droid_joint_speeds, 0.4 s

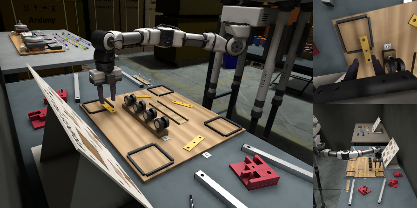R joints 35 95 -89 55 -87 93 -70, 903 -86 57, 0 0 -100, -100 1 0, 38. Torso joints 559. Base. Camera 1232 610 420, -57 -69 -45, -78 62 5

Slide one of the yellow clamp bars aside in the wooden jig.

[0.06, -0.04, -0.02, 0.07, -0.02, -0.04, 0.00, 0.65, 0.000, 0.000, 0.000, 0.000]
